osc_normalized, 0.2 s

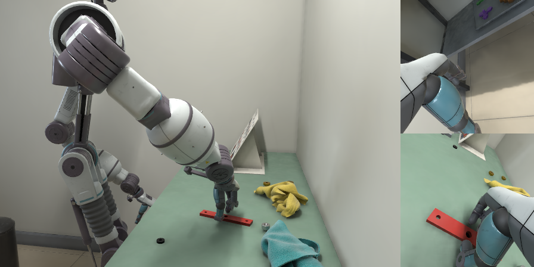R 450 -428 790, 1 2 -100, 60 80 2, 24, tips 24 27 134, 25 88 135, 8 55 93. L 216 303 445, -6 16 -99, -100 -1 6, 119, tips 22 14 152, 30 -130 154, 6 -130 154. Camera 181 -1447 1281, 17 97 -20, 98 -18 0

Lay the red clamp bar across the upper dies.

[0.002, 0.006, -0.071, 0.000, 0.000, 0.000, 0.78, -0.005, 0.010, 0.001, 0.002, -0.041, 0.004, 0.000, 0.000, 0.000, 0.000, 0.000, 0.000, 0.000, 0.000, 0.000, -1.00, 0.000, 0.000, 0.000, 0.000, 0.000, 0.000, 0.000, 0.000, 0.000]
